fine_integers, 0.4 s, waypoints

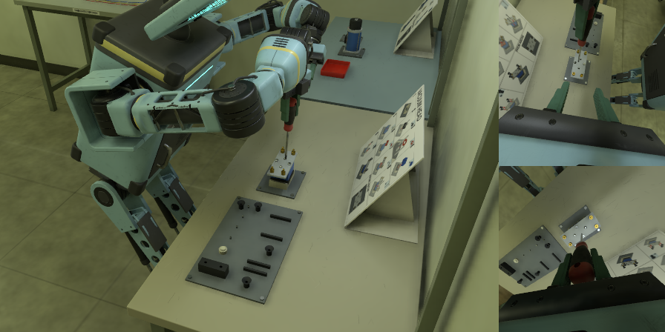R 408 39 242, -1 2 -100, 37 93 2, 33. L 388 205 263, 0 -66 -75, -100 0 0, 46. Base. Camera 694 -1068 856, -28 77 -57, 94 35 1
40802,3850,24196,-5817,-30766,-297,3279,38804,20513,26273,17983,-17958,6802,4642,0,0,0

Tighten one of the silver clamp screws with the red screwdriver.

38330,3980,24052,7013,-30585,-291,50,38807,20512,26224,17983,-17956,6797,4642,17,-1,-3
